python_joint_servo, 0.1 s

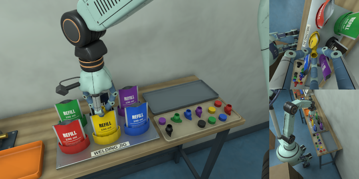R joints -17 7 104 -3 58 52, 409 123 154, 0 1 -100, 83 -55 -1, 18, tips 0 -17 146, 14 8 146, -15 9 146. Torso joints 165. Camera 33 278 523, 63 -48 -61, -63 -78 -4
arm.servo_j([-0.292, 0.124, 1.818, -0.056, 1.013, 0.904])
arm.gripper.move(0.018)
arm.move_thumb(0.000, -0.017, 0.146)
arm.move_index(0.014, 0.008, 0.146)
arm.move_middle(-0.015, 0.009, 0.146)
torso.move(0.165)

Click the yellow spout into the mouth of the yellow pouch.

arm.gripper.move(0.033)
arm.move_thumb(0.000, -0.027, 0.146)
arm.move_index(0.023, 0.013, 0.146)
arm.move_middle(-0.023, 0.014, 0.146)
